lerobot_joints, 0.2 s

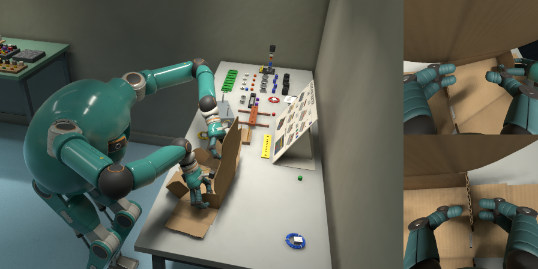R joints 115 59 -83 115 -114 77 -3, 556 -99 23, 44 0 -90, 0 -100 -1, 26, tips 0 -22 130, 12 21 131, -12 21 130. L joints 104 79 -73 123 -114 40 -22, 563 86 92, 52 -54 -66, -37 -84 40, 48, tips 0 33 129, 12 -32 131, -12 -32 131. Torso joints 352. Base. Camera 844 -1061 943, -27 80 -53, 94 34 3
{"right_j1.pos": 115.4, "right_j2.pos": 59.1, "right_j3.pos": -83.4, "right_j4.pos": 115.0, "right_j5.pos": -114.3, "right_j6.pos": 77.2, "right_j7.pos": -3.1, "right_grip.pos": 21, "right_thumb_x.pos": 0.0, "right_thumb_y.pos": -22.2, "right_thumb_z.pos": 130.0, "right_index_x.pos": 11.5, "right_index_y.pos": 21.1, "right_index_z.pos": 130.8, "right_middle_x.pos": -11.5, "right_middle_y.pos": 21.1, "right_middle_z.pos": 130.3, "left_j1.pos": 104.1, "left_j2.pos": 78.8, "left_j3.pos": -72.5, "left_j4.pos": 123.1, "left_j5.pos": -113.7, "left_j6.pos": 40.3, "left_j7.pos": -21.9, "left_grip.pos": 38, "left_thumb_x.pos": 0.0, "left_thumb_y.pos": 33.2, "left_thumb_z.pos": 129.4, "left_index_x.pos": 11.5, "left_index_y.pos": -32.4, "left_index_z.pos": 130.7, "left_middle_x.pos": -11.5, "left_middle_y.pos": -32.3, "left_middle_z.pos": 131.0, "t1.pos": 351.6, "forward.pos": 0.0, "left.pos": 0.0, "turn_left.pos": 0.0}

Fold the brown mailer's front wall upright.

{"right_j1.pos": 114.0, "right_j2.pos": 58.5, "right_j3.pos": -84.0, "right_j4.pos": 114.5, "right_j5.pos": -115.7, "right_j6.pos": 76.4, "right_j7.pos": -2.9, "right_grip.pos": 21, "right_thumb_x.pos": 0.0, "right_thumb_y.pos": -22.3, "right_thumb_z.pos": 130.0, "right_index_x.pos": 11.5, "right_index_y.pos": 21.1, "right_index_z.pos": 130.1, "right_middle_x.pos": -11.5, "right_middle_y.pos": 21.3, "right_middle_z.pos": 130.3, "left_j1.pos": 103.2, "left_j2.pos": 78.6, "left_j3.pos": -72.7, "left_j4.pos": 122.7, "left_j5.pos": -114.1, "left_j6.pos": 39.3, "left_j7.pos": -21.7, "left_grip.pos": 40, "left_thumb_x.pos": 0.0, "left_thumb_y.pos": 32.7, "left_thumb_z.pos": 129.4, "left_index_x.pos": 11.5, "left_index_y.pos": -32.8, "left_index_z.pos": 130.6, "left_middle_x.pos": -11.5, "left_middle_y.pos": -36.7, "left_middle_z.pos": 133.0, "t1.pos": 351.3, "forward.pos": -0.1, "left.pos": 0.1, "turn_left.pos": 0.0}
